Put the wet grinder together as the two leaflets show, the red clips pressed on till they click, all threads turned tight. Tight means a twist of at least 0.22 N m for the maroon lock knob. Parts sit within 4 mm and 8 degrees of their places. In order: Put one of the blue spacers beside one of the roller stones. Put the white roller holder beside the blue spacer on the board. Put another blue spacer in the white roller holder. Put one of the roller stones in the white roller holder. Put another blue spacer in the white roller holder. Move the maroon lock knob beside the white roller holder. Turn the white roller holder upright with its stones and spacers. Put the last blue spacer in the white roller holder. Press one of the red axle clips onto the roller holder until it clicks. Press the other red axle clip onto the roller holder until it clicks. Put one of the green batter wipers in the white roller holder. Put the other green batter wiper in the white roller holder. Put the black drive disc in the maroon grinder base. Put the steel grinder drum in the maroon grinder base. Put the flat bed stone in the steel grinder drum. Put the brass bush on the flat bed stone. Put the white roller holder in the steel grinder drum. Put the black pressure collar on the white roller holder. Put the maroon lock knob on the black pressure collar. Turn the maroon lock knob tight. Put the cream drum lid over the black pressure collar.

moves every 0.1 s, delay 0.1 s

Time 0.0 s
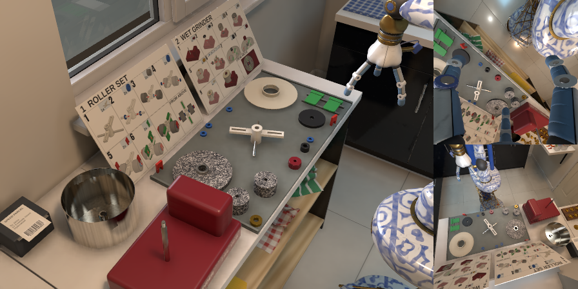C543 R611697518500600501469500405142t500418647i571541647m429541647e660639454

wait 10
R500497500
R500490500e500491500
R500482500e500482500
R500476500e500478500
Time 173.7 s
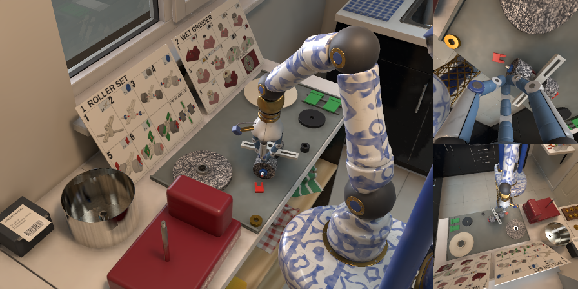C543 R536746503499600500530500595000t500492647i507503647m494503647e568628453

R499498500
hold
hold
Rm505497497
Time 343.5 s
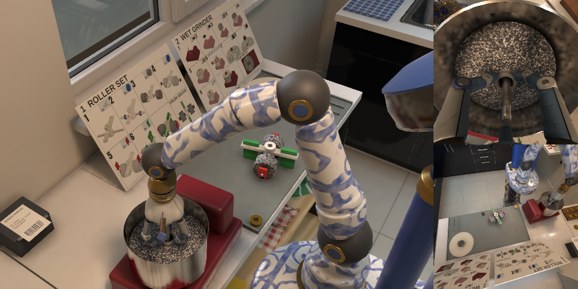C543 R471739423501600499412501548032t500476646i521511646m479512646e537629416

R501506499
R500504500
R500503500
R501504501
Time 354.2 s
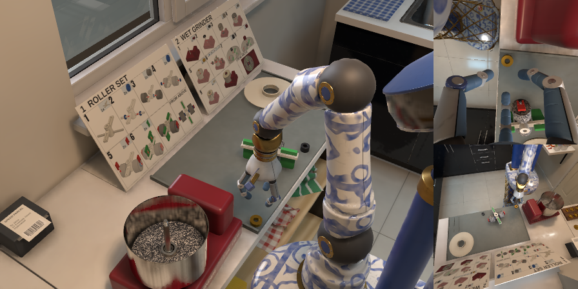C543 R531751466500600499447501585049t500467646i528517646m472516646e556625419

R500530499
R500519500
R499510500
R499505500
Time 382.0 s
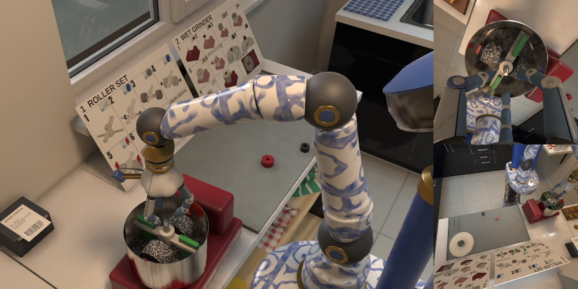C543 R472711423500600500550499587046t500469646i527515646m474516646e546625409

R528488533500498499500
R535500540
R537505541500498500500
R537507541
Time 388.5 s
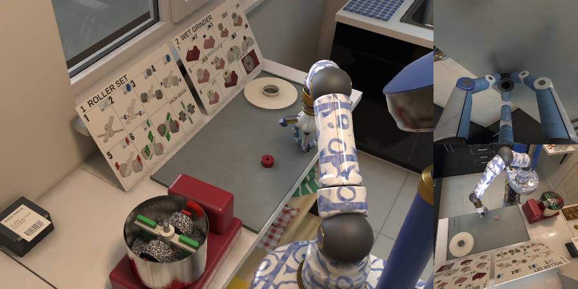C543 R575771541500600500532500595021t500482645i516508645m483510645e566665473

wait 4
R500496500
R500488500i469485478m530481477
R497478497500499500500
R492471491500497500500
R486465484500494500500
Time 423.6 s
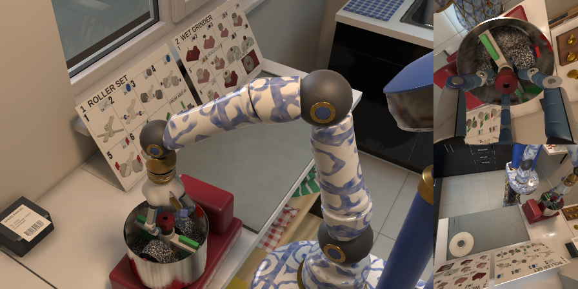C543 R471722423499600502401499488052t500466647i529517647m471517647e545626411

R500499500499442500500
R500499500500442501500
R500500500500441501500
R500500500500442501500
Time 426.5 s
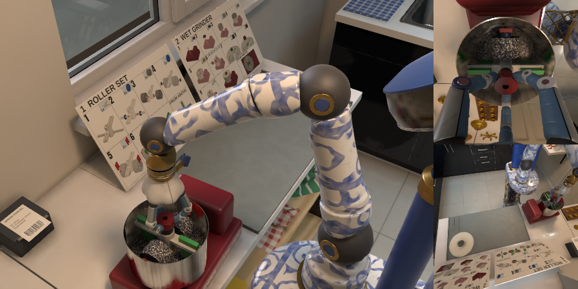C543 R471722424499600498530499405032t500476645i521511645m479513646e545626415

R500499500500558499500t500525487i469485480m531479478
R500499500501558500500m530479478
R499499500501558500500
R499499500500558500500
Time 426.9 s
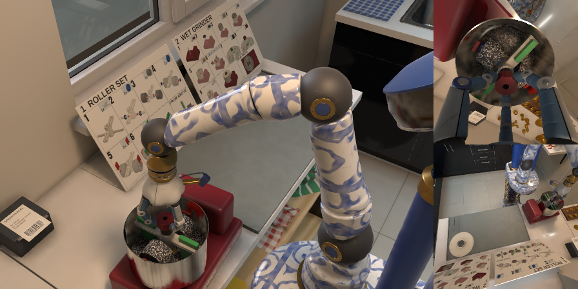C543 R471722423498600500457499410031t500477645i520510645m479513645e545626413

R499499500500558499500
R499499501500558499500i468486480
R499499501500558500500
R499499501500558500500
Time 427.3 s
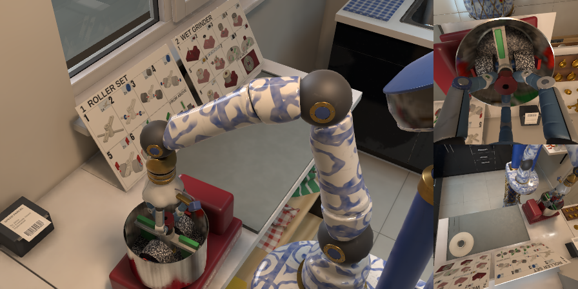C543 R471722423499600501401499484031t500476645i520510645m480513645e544626411

R499499501500558499500
R499499502500559499500i468487480m529478479e498501501
R500499502501559499500
R500499502501558499500
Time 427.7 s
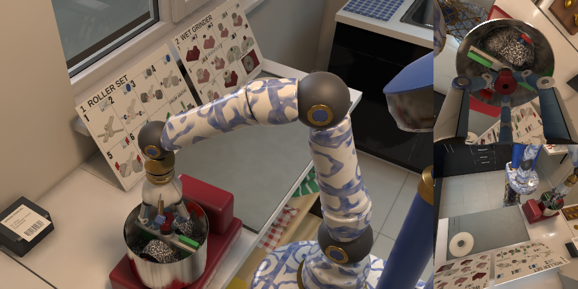C543 R471722423500600502424499564031t500476645i520510645m479512645e543626410

R501499502500558500500
R501499502500558500500
R501499502500558499500
R501499501500558499500
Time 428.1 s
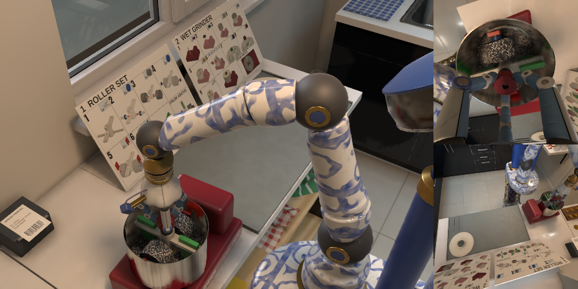C543 R471722423501600501488499599031t500476645i520510645m479512645e543626409

R501499501501558500500
R502499501501559500500
R502499501500558499500
R501499501500558499500
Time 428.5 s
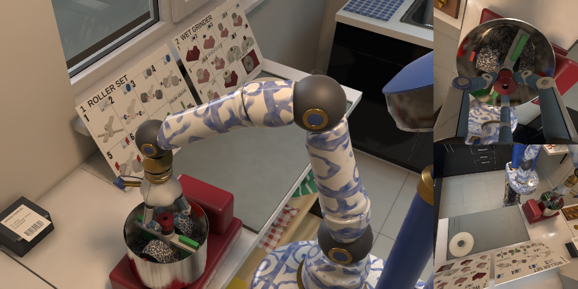C543 R471722424502600500575499566031t500476645i519511645m478511645e542626408

R501499500500553500500
R501499500500532500500m531479477
R501499500500511500500
hold
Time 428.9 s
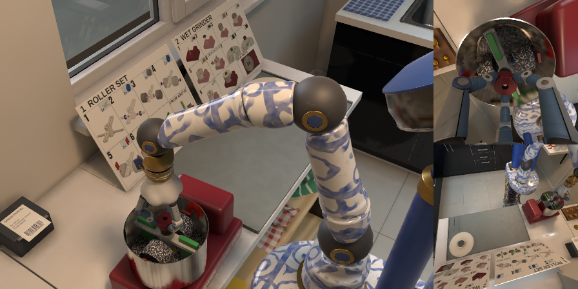C543 R471722424501600498599499513031t500476645i519511645m478511646e542626407

Rt500520491i477491487m525483484
Rt500513495i485495493m516488492
Rt500504498i495498498m505496498
Rt500499500i501500500m500500501
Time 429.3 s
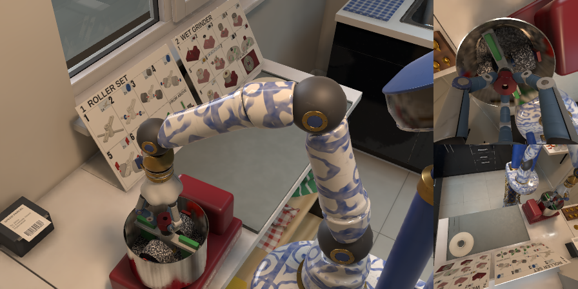C543 R471722424501600499599499512032t500475646i519511645m477511646e542626407

Ri501500500m499500500
Rt500499500i501501500m499501500
Rt500499499i501501499m499501499
Rt500494499i506504500m495503499
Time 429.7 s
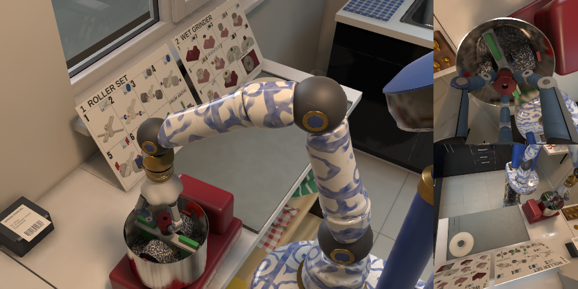C543 R471722424501600498599499512037t500473646i521512645m476512646e542626407

Rt500492500i507505501m495504500
Rt500494501
Rt500498501i504502501
hold
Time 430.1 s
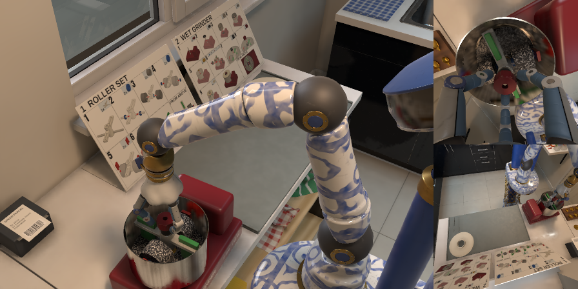C543 R471722424501600499599499512049t500466646i527516646m471516646e542626407

hold
R500500500500495500500
R500500500500474500500
R500500500500453500500
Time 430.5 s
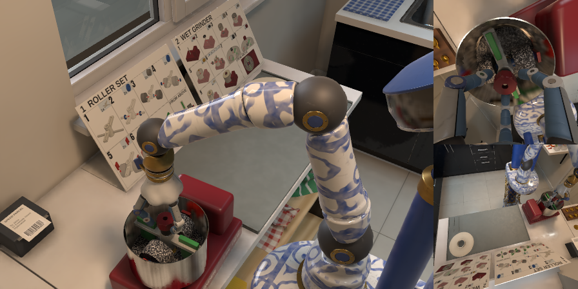C543 R471722424501600499596499528051t500466646i529516646m471516646e542626407

R500500500500444500500
R500500500500443500500
R500499499499442500500
R500499500499442500500
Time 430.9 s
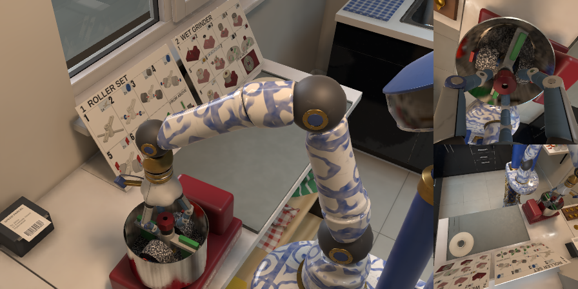C543 R471722423502600500544499590051t500466646i529516646m471516646e542626408

R500500500499442501500
R500500500500442501500
R500500500500442500500
R500500500500442500500
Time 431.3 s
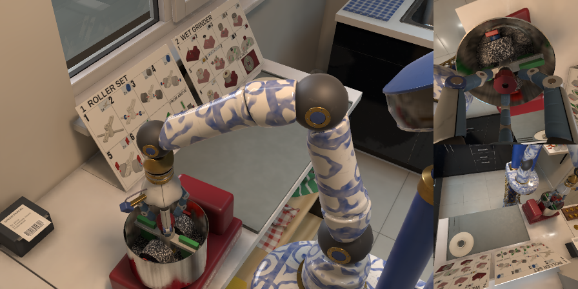C543 R471722423501600502460499592051t500466646i529516646m471516646e543626409

R500500500499442500500
R501499500499442500500
R501499500500442500500
R500500500500442501500
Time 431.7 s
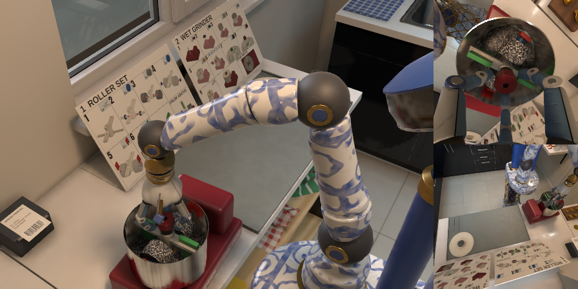C543 R471722423500600502405499530051t500466646i529516646m471516646e544626410

R500500500500442501500e503500507
R500500500500442500500
R500499501500442500500
R500499500499442500500
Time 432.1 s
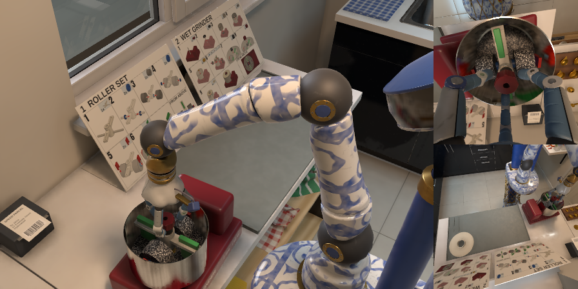C543 R471722424499600501410499457051t500466646i529516646m471516646e545626412

R500500500499442501500
R500500500500442501500
R500500500500442501500
R500499500500442500500
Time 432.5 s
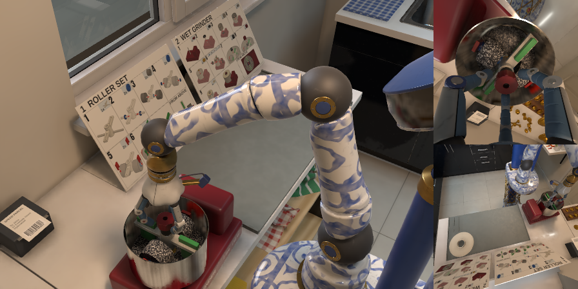C543 R471722423498600499475499403051t500466646i529516646m471516646e545626414

R500499500500442500500
R500500500500442501500
R500500500500442501500
R501500500500448501500
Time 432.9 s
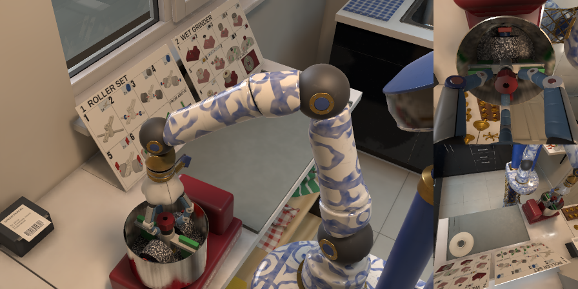C543 R471722423499600498557499418051t500466646i529516646m471516646e545627417

R500500500500469500500
R500500500500489500500
hold
hold
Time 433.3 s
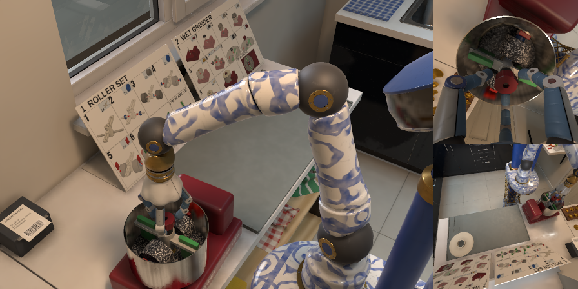C543 R471722423500600498584499445051t500466646i529516646m471516646e545627419

Rt500503500i497499500m502499500
Rt500508500i493496500m507496500
Rt500512500i490495500m510495500
Rt500505500i496498500m505498500
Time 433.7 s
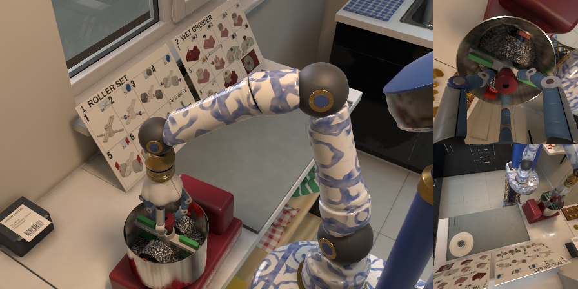C543 R471722423500600498584499445042t500471646i525514646m474514646e545627419

Rt500507497i490494496m510495496
Rt500517492i479488488m520488489
Rt500526486i469482478m531482479
Rt500526486i468482478m531482479
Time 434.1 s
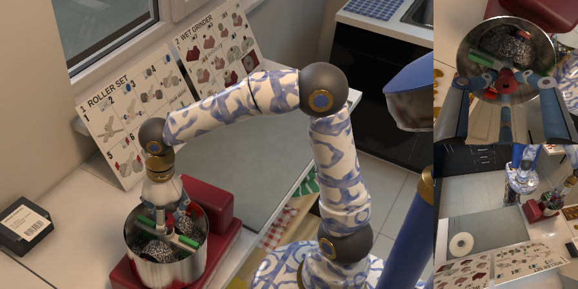C543 R471722423500600498584499445032t500476646i521512645m479512645e545627419

Ri469482479m530483480
hold
hold
Rm530484480
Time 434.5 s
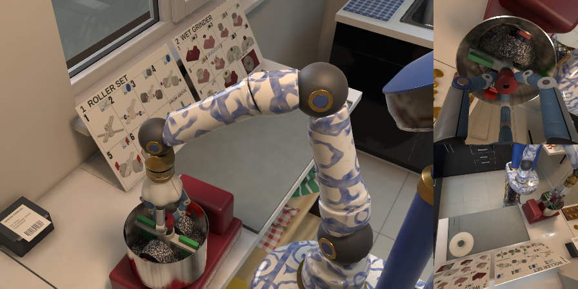C543 R471722423500600498584499445031t500476645i521512645m479511645e545627419

R501498500500505500500
R501499500500526500500
R501499500500547499500
R501499500500556499500
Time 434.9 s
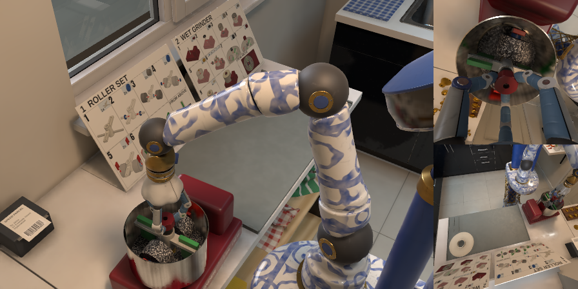C543 R471722423500600498559499419031t500476645i521512645m480511645e545627418

R501499500500558499500
R501499500500559499500
R501499500500559499500
R501499500500558499500
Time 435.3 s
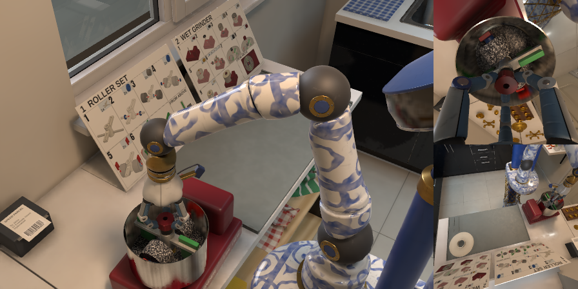C543 R471722424498600499477498403031t500476645i521512645m480511645e545626414

R500499500501558499500
R500499500501558499500
R500499500500558500500
R500499500500558500500
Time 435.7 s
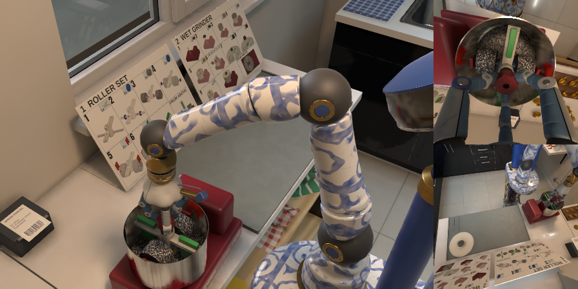C543 R471722424498600501411499453031t500476645i521512645m480511645e545626412

R500499500500558499500
R500499500500559499500
R500499500500558500500
R500499500500558500500
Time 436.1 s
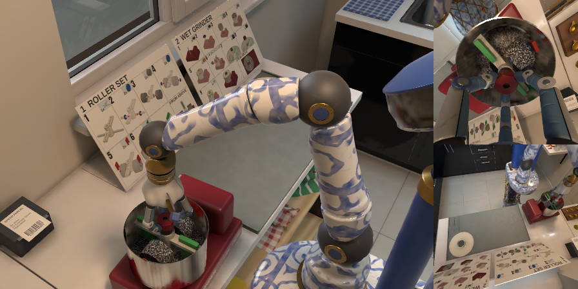C543 R471722423499600502404499526031t500476645i521512645m480511645e544626411

R499499500500558499500
R499499500500558499500
R500499501500558500500
R500499501500559500500i469481478
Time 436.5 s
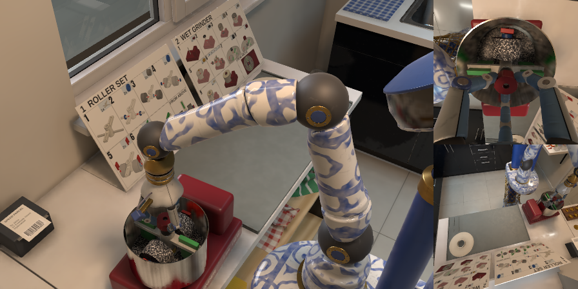C543 R471722423501600501457499590031t500476645i521512645m480511645e543626409

R500499501500559499500
R500499501500558499500
R500499501501558499500
R500499501501558500500
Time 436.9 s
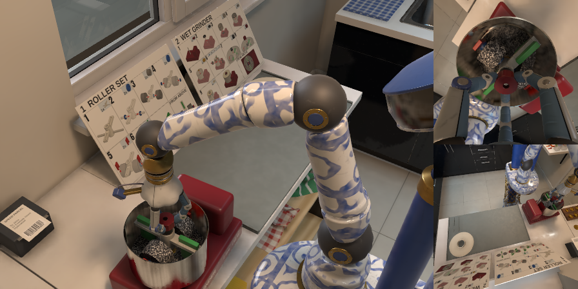C543 R471722423502600500540499592031t500476645i521512645m480511645e542626408

R500499501500558500500
R500499501500558500500e500500501
R500499502500553500500
R501499502500532500500
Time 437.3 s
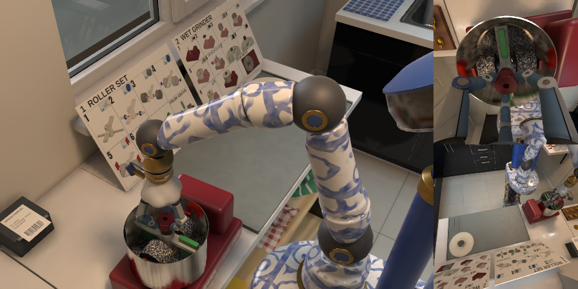C543 R471722423502600499595499530031t500476645i521512645m480511645e542626408

hold
R501499501500502500500
hold
hold
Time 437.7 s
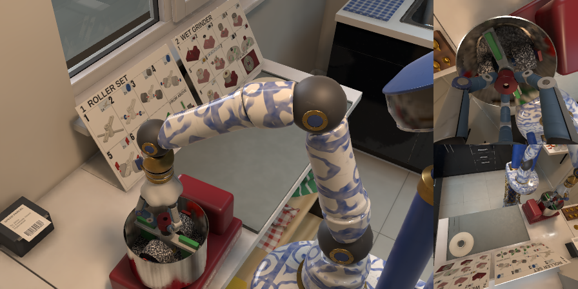C543 R471722423501600498599499511031t500476645i521512645m480511645e542626408

Rt500522489i472482482m528487483
Rt500510496i486491494m514493494
Rt500499500i500500501m500500501
Ri501501500m499500500
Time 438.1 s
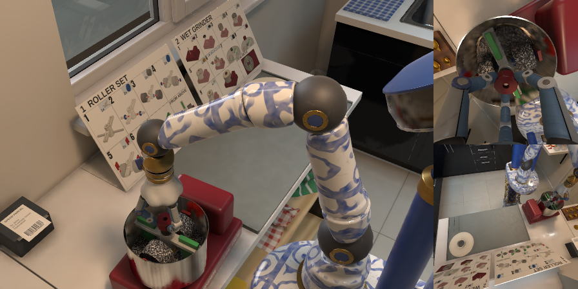C543 R471722423501600498599499511033t500475646i521512646m479511646e542626407

R500500501t500499500m499501500
Rt500499499i501501499m499501499
Rt500497499i503502499m498502499
Rt500494500i506503500m495505500
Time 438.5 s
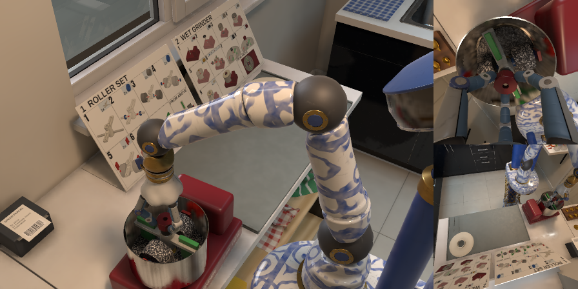C543 R471722423501600498599499511037t500473645i522513645m476512645e542626408

Rt500494501i506503501m494505501
hold
Ri502502501m498501501
Ri501501501
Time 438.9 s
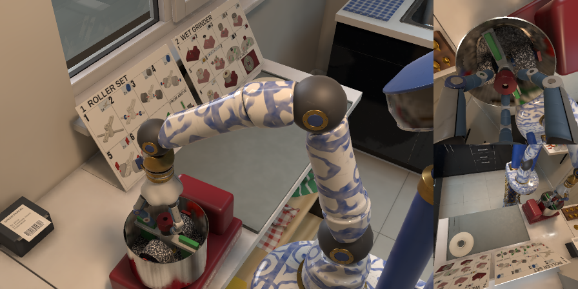C543 R471722423501600498599499512051t500466646i529517646m471517646e542626408

R500500500500499500500
R500500500500483500500i501500500
R500500500500460500500
R500499500500446500500
R500499500500442500500
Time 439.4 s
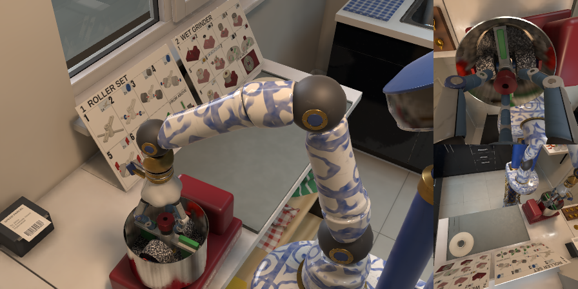C543 R471722423502600499582499557051t500466646i529517646m471517646e542626408

R501500500500442500500
R501500501499442500500
R500500500499441500500
R500500500499442501500
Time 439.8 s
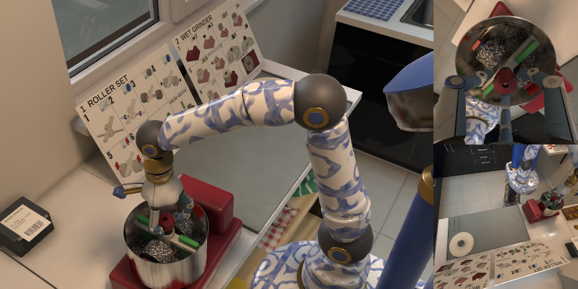C543 R471722424502600501521499598051t500466646i529517646m471517646e542626409

R500499500500442501500
R500499500500442500500
R500500500500442500500
R500500500499442500500
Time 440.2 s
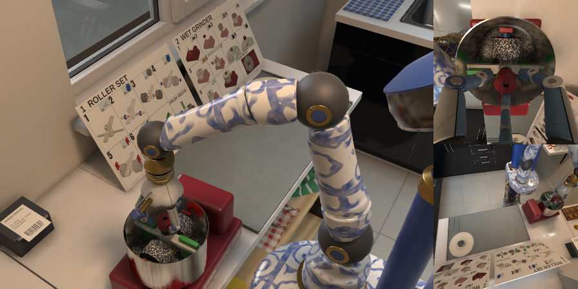C543 R471722424500600502431499573051t500466646i530517646m471517646e543626410

R500500500499442500500
R500500500500442500500
R500500500500442501500
R500499500500442501500
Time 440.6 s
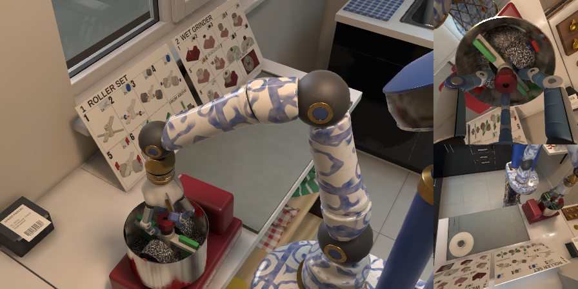C543 R471722423499600502400499506051t500466646i530517646m471517646e544626411

R500499501500442500500
R500500501500442500500
R500500500499442500500
R500500500500442500500
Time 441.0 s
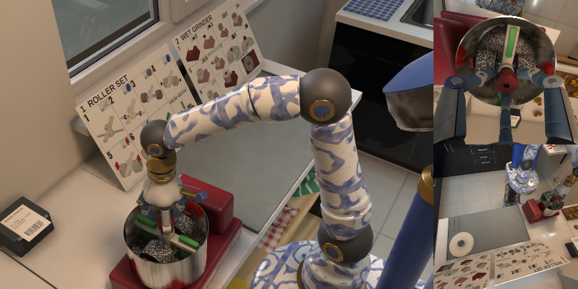C543 R471722424498600500430499429051t500466646i530517646m471517646e545626412

R500500500500442501500
R500499500500442501500
R500499500500442501500
R500500500500442500500
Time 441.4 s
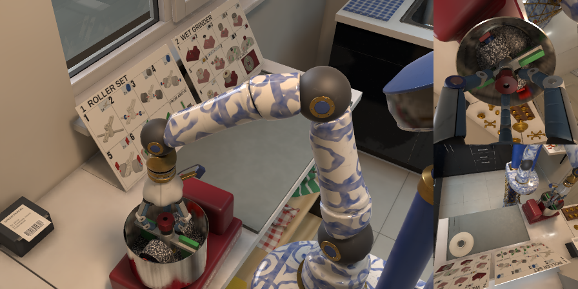C543 R471722424498600499519499402051t500466646i530517646m471517646e545626415

R500500500500442500500
R500500500499442500500e500503512
R500499500499459501500
R500500501500482501500
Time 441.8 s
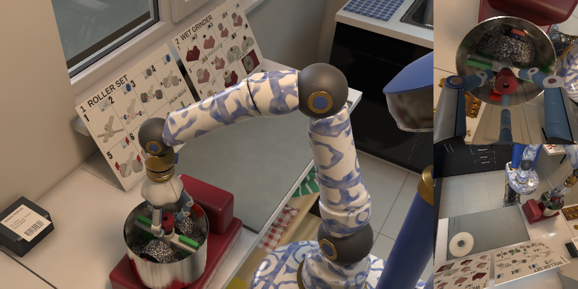C543 R471722424500600498582499443051t500466646i530517646m471517646e545627419

hold
R500500499
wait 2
Rt500503500i497499500m503498500
Rt500508500i492496500m508496500
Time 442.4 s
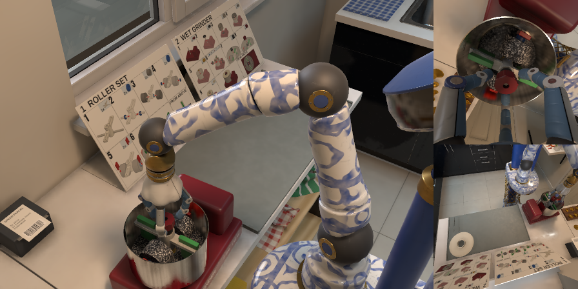C543 R471722424500600498584499445051t500466646i529517646m471516646e545627419

Rt500511500i490494500m510494500
Rt500505501i495497500m504498500
Rt500507498i490494496m511494496
Rt500515493i480489489m521488488
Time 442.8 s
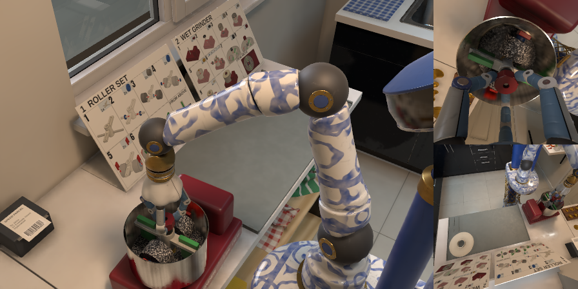C543 R471722423500600498584499445035t500475647i522513647m477513647e545627419

Rt500518491i477487486m525486485
Rm524487486
Rt500516492
hold
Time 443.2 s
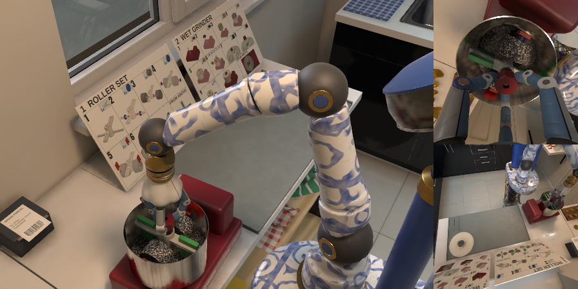C543 R471722423500600498584499445032t500477645i521512645m479512646e545627419

R500499501500507500500i478487488
R501499501500527499500
R501499501500546499500t500517492i476486486m526486485
R501499501500554499500t500520490i472484483m529484482
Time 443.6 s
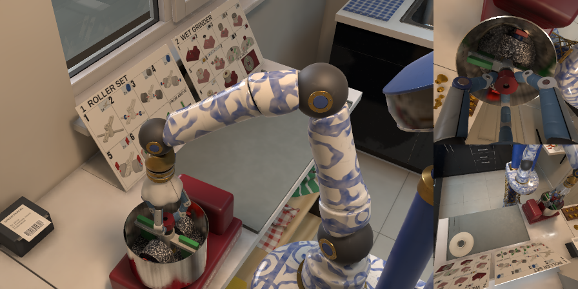C543 R471722423500600498567499425032t500477645i521512645m479512646e545627418

R501499500500556500500t500523487i469483479m531482478
R501499500501556499500m532482478
R501499500501555499500
R501499500500555499500t500523488i469482479
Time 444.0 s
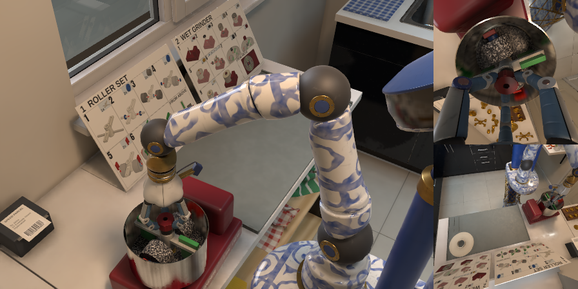C543 R471723424499600499501499400031t500477645i521512645m479511645e545627415

R501499500500556500500
R500499500500556500500
R500499500500556499500
R500499500500556499500
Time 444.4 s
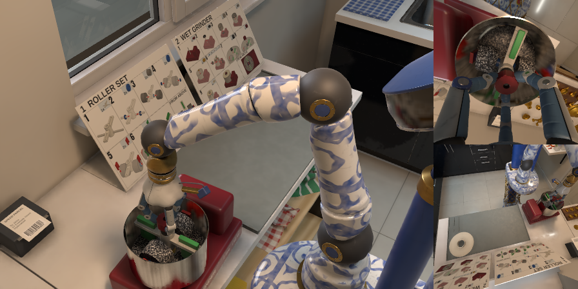C543 R471723424498600500427499431031t500477645i521512645m480512645e545626413

R500499499501556499500
R500499499501555499500i468483479m530483480
R500499500500551500500
R500499500500538500500
